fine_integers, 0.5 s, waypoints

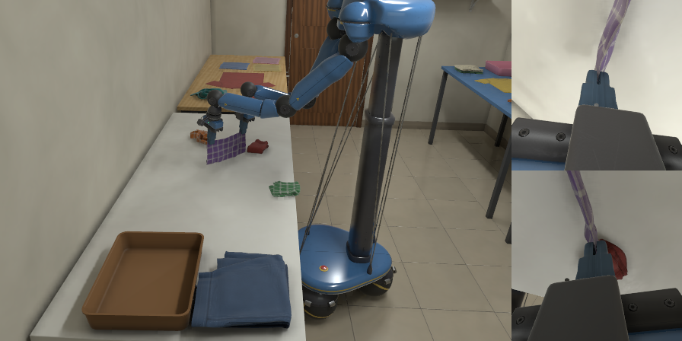R 527 -63 148, 12 -12 -98, 70 -69 17, 2. L 667 78 147, 13 -12 -98, -71 68 -18, 2. Base. Camera 394 1942 950, 3 -89 -45, -100 -4 2
52730,-6334,14759,27447,11523,975,227,66740,7847,14728,-11923,28157,-2540,213,0,0,0

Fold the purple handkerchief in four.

55543,-8433,14169,27052,12480,1032,501,68806,6527,13587,-13298,27483,-2469,350,-1,11,0
